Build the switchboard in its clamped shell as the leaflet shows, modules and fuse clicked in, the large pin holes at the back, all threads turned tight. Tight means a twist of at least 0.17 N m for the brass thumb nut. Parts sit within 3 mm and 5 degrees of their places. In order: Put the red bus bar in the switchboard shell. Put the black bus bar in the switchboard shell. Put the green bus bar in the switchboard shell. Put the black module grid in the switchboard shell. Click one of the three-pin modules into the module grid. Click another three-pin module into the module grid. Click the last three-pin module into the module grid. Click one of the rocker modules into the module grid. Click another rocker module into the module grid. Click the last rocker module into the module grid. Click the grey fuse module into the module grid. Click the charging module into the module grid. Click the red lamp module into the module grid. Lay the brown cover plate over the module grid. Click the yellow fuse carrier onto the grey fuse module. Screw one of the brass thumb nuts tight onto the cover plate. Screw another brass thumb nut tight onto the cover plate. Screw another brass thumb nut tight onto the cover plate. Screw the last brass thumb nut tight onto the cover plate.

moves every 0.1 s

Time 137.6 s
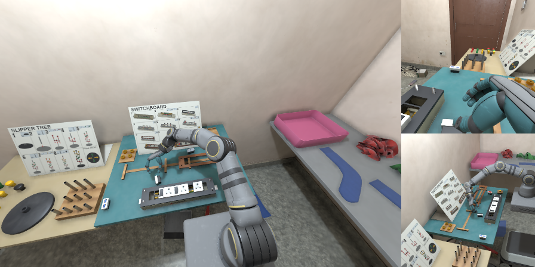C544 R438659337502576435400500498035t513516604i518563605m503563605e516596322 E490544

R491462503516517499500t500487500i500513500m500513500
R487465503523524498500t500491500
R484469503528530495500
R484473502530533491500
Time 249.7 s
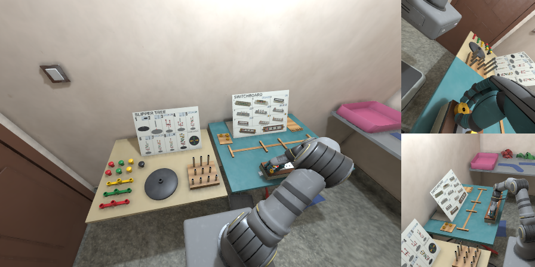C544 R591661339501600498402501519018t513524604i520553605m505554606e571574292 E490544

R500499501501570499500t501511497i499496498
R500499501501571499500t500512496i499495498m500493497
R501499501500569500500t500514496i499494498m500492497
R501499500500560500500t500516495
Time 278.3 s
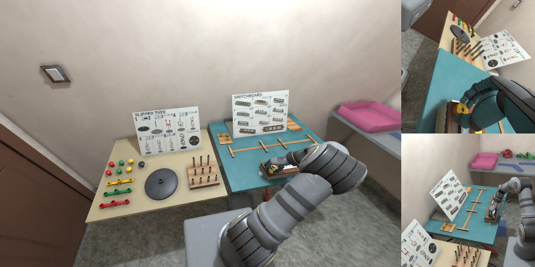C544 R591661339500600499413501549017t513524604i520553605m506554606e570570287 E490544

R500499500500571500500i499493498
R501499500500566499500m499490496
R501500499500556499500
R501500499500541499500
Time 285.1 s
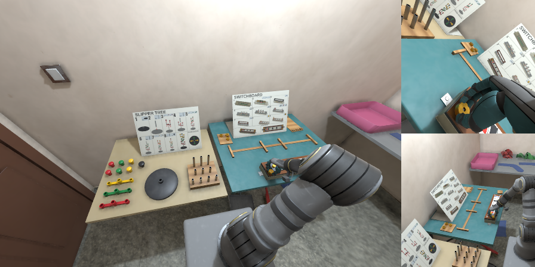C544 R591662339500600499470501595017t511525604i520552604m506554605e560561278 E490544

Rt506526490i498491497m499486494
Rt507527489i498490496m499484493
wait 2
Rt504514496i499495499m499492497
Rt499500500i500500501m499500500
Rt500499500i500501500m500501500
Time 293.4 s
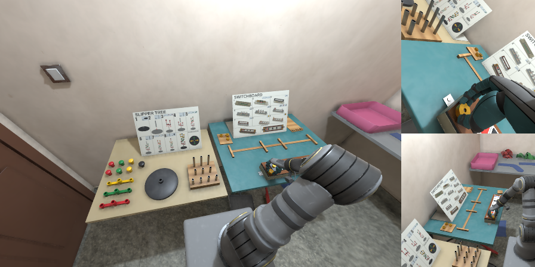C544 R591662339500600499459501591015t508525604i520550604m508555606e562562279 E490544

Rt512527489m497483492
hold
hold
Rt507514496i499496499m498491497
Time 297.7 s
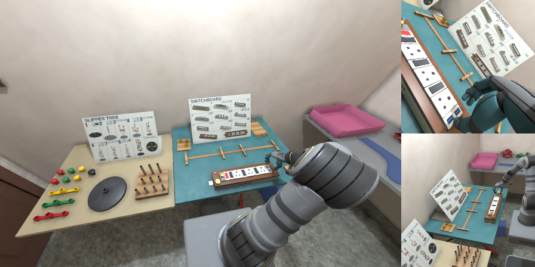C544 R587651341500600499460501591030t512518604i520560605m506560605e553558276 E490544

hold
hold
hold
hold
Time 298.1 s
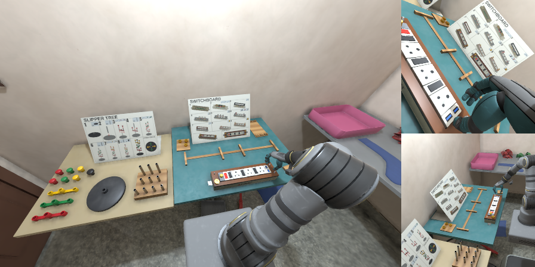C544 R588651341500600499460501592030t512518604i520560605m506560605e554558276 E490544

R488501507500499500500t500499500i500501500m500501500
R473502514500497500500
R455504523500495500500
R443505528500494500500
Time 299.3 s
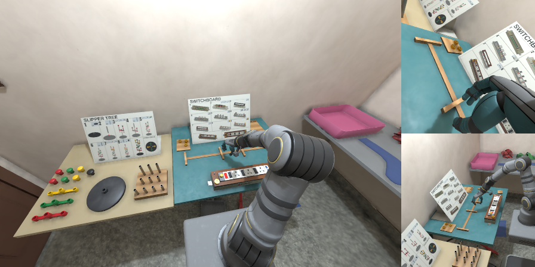C544 R534656367500600499442501582032t512517604i520561605m506561605e546559288 E490544

R429506535501493500500
R429506536501493500500
R430505536500493500500
R430505536500493500500
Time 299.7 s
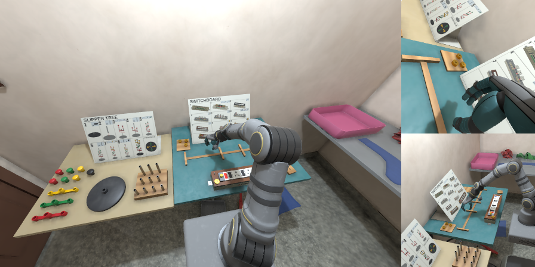C544 R510658379501600499436501577032t512517604i520561605m506561605e540564299 E490544

R430506535501493501500
R430506535501493501500
R430506535501493501500
R431506535501493500500
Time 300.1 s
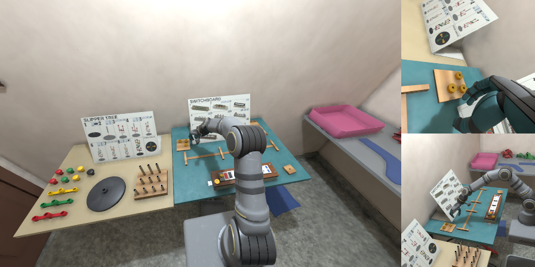C544 R485660391500600499429501571032t512517604i520561605m506561605e528574310 E490544

R434507533501493500500
R441508530501493500500
R458512522
R476515513501497500500
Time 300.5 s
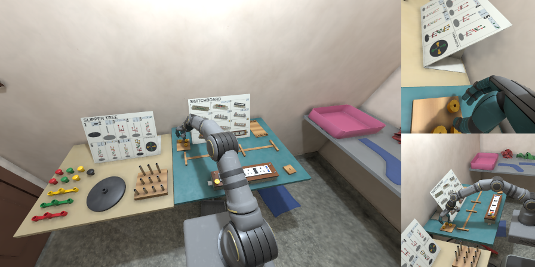C544 R465663401500600499424501565032t512517604i520561605m506561605e515589318 E490544

R491513506
R498507503
hold
hold
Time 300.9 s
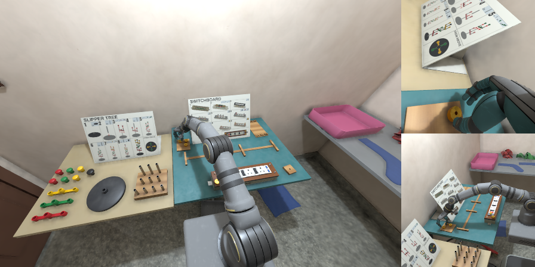C544 R462666402500600500423500564032t512517604i520561605m506561605e513594320 E490544

hold
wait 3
R502499500
hold
hold
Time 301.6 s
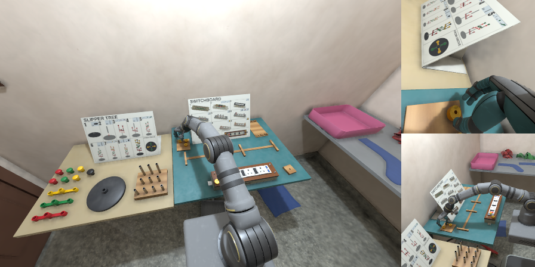C544 R462666402500600500423500564032t512517604i520561605m506561605e513594320 E490544

hold
R501506499t501501500i500499500m500499500
R501513499t501504500
R501516499t500501500
R501514500t500503500i500499500m500499500
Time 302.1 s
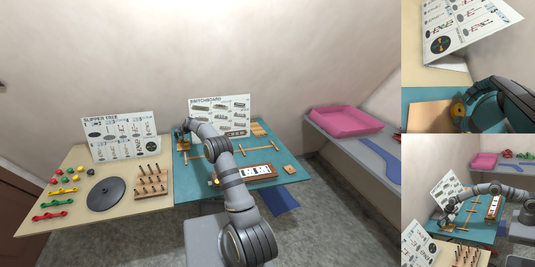C544 R462670402500600500423500564029t513520604i520561605m506561605e514595320 E490544

R501509500t500501500i500499500m500498500
Rt500503500i500496500m500495500
Rt500503500i500496500
Rt500503500i500496500m500495500
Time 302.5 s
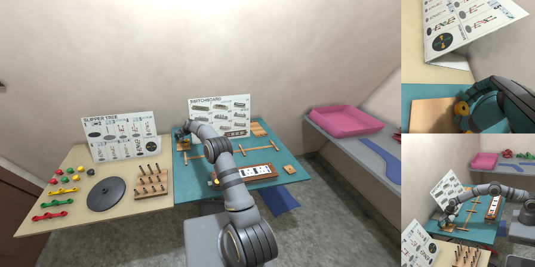C544 R463672402500600500423500564023t513522604i520557605m506557605e514596321 E490544

Rt500503500i500496500m500495500
Rt500501500i500496500m500498500
Rt500499500i500499500
Rt500505499i500499499m499498499
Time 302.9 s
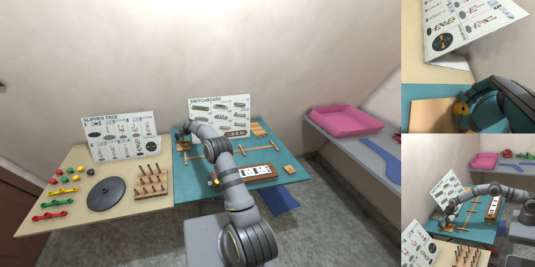C544 R463672402500600500423500564021t513522604i520555605m506554605e514596321 E490544

Rt501511497i499497499m499496498
R500498500t501514496i499495498m499494497
R500487500500500501500m500494498
R502475498500499501500i499493498
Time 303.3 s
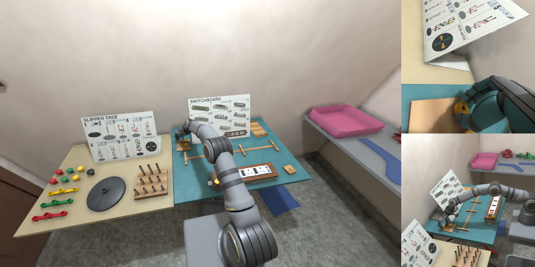C544 R462671402500600500423500564018t513525604i520555605m505554605e514596321 E490544

R506466493500494501500
R512464487500488500500
R519467479500480500500
R524471471500474500500
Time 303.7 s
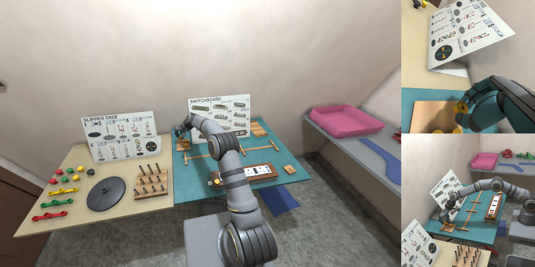C544 R466660398500600500416500555017t513525604i520555605m505553605e518588318 E490544

R528474466500470500500
R530475464500468500500
R530475464499467500500
R530475464499467500500
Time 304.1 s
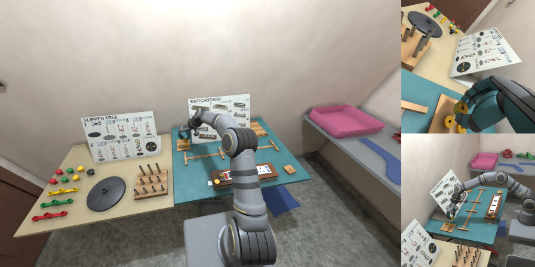C544 R475651387500600501402499522017t513525604i520555605m505553605e529579315 E490544

R530476464499467500500
R531476464499467500500
R531476464499466500500e511487488
R531476463499466500500
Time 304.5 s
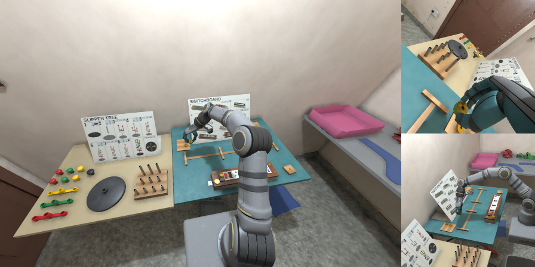C544 R485643375500600501401500484017t513525604i520555605m505553605e535574311 E490544

R531479463499466500500
R532483462499465499500
R533490461499464499500
R533498460499463499500
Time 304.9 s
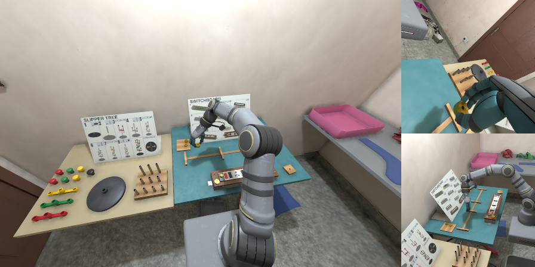C544 R496637362500600501416500446017t513525604i520555605m505553605e538570306 E490544

R533508459499463500500
R534517459499462500500
R535527457499461500500
R535534458499461499500
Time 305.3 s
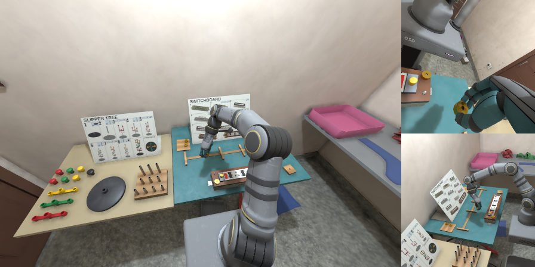C544 R507642348500600501447500415017t513525604i520555605m505553605e540567302 E490544

R530535462499465499500
R525533470499472499500
R516529480499481500500
R509524489
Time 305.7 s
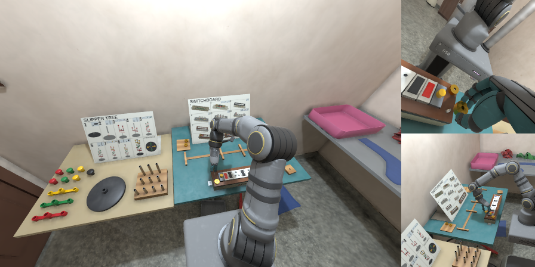C544 R516653337500600500479500402017t513525604i520555605m505553605e541566301 E490544

R503516496500496500500
Rt500509498i499494499m500496499
Rt500507499i499495499m500497499
hold
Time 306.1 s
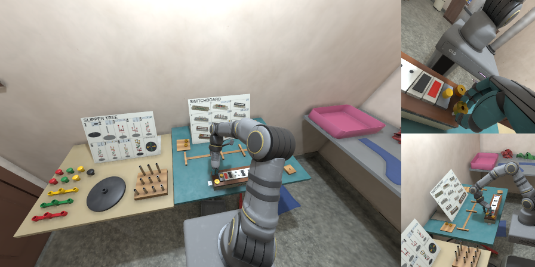C544 R517657336500600500483500402017t512524604i520555605m505553605e541567302 E490544

hold
R500502501
R499505501499501500500
R499507501
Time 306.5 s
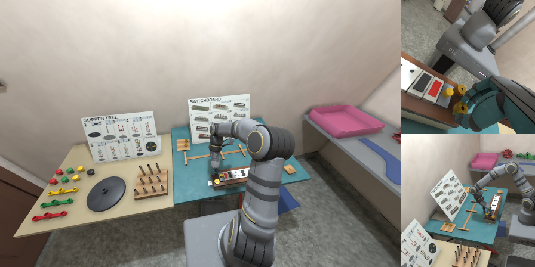C544 R516658336500600500482500402018t512524604i519555605m505553605e541567303 E490544

R499507501
R500505501500500500500
hold
hold
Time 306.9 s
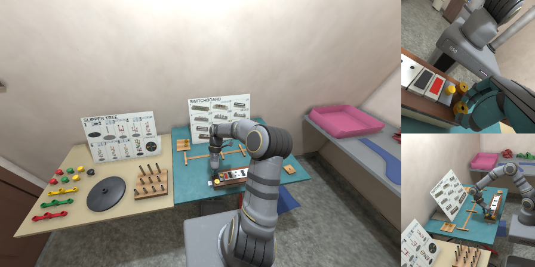C544 R516660336500600499482499402017t512524604i519555605m505553605e541568304 E490544

hold
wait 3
R500500501
hold
hold
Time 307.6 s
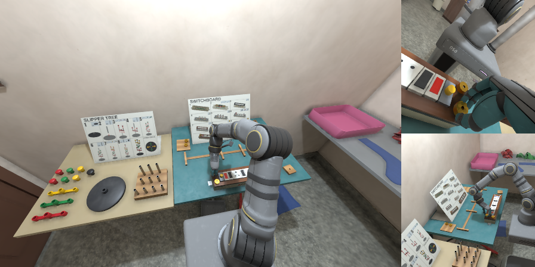C544 R516660337500600499482499402017t512524604i519555605m505553605e541568304 E490544

R500503500
R500505500500501500500
R500504500500508500500
R501501501500517500500
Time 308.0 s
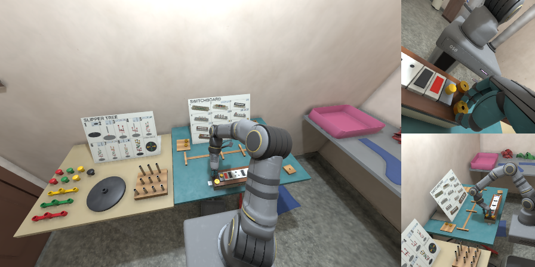C544 R516661336500600499480499402017t512525604i519555605m505553605e542569305 E490544

R501500501500533500500t502509498i500494499
R501501501500547500500t502510497i500494498m500496498
R500500501500557500500t503511497i499493498m500495498
R500500501500560500500
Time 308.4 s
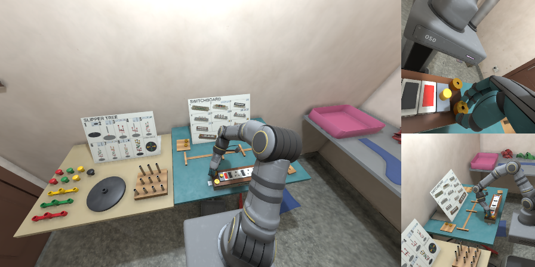C544 R516661337500600500438500422017t512525604i520554605m506553605e544566300 E490544

R500500500500561500500
R501500500500559500500t502510497i499495499m500497499
R501500500500549500500t502509497i499496499m500498499
R500500500500536500500t502511497i499495499
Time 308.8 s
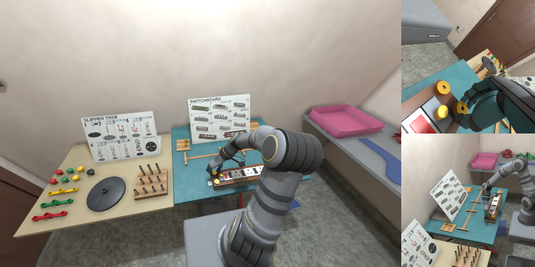C544 R516661337500600500402500479017t512524604i520554605m506552605e545560290 E490544

R500500500500521500500t502512497m499497499
Rt503513497m499496499
hold
Ri499494498
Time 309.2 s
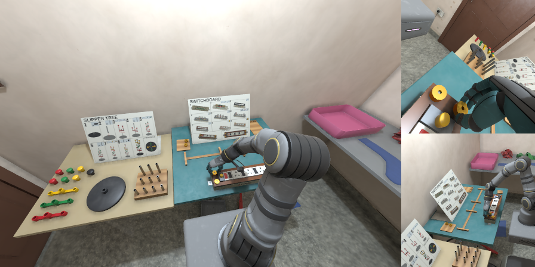C544 R516661337500600500400500497017t512524604i520554605m505552605e544558286 E490544

hold
hold
R500499500500488500500t502507498i500497499m500498499
R501498500500474500500t500501500i500500501m500501500
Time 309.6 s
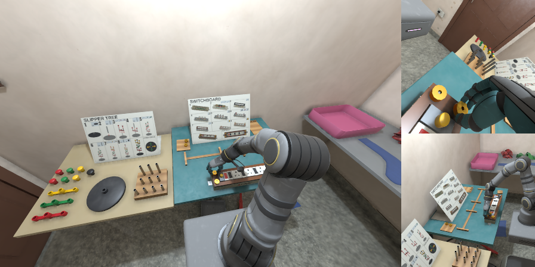C544 R516661337500600500400500494017t512524604i520554605m505552605e544558287 E490544

R501498500500455500500t500499500i500501500
R502498500499442500500t499499500i500502500m500502500
R501499500499433500500t500498500m500502500
R502500501499430500500t500497500i500502500m500503500
